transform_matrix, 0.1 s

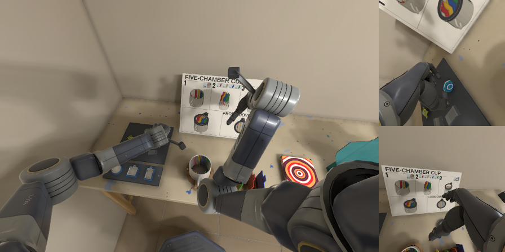R 456 -282 1096, 27 25 -93, 64 -77 -2, 96, tips 15 -12 123, 21 106 124, 4 106 125, -13 107 122, -28 104 102. L 590 -2 831, 15 28 -95, -88 48 0, 22, tips 17 -21 107, 17 -73 108, 6 -43 74, -10 -40 66, -22 -39 60. Base. Camera 108 -19 1516, 61 -16 -78, -25 -97 0
right matrix: 0.722 0.636 0.272 0.456 0.583 -0.771 0.254 -0.282 0.371 -0.025 -0.928 1.096; gripper: 0.096; thumb: 0.015 -0.012 0.123; index: 0.021 0.106 0.124; middle: 0.004 0.106 0.125; ring: -0.013 0.107 0.122; little: -0.028 0.104 0.102
left matrix: -0.456 -0.877 0.153 0.590 -0.830 0.481 0.282 -0.002 -0.321 0.001 -0.947 0.831; gripper: 0.022; thumb: 0.017 -0.021 0.107; index: 0.017 -0.073 0.108; middle: 0.006 -0.043 0.074; ring: -0.010 -0.040 0.066; little: -0.022 -0.039 0.060
base: 0.000 0.000 0.000

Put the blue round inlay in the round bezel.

right matrix: 0.722 0.636 0.272 0.456 0.583 -0.771 0.255 -0.282 0.372 -0.025 -0.928 1.096
left matrix: -0.457 -0.876 0.151 0.590 -0.830 0.481 0.281 -0.002 -0.319 0.003 -0.948 0.831; ring: -0.010 -0.040 0.065; little: -0.021 -0.039 0.060
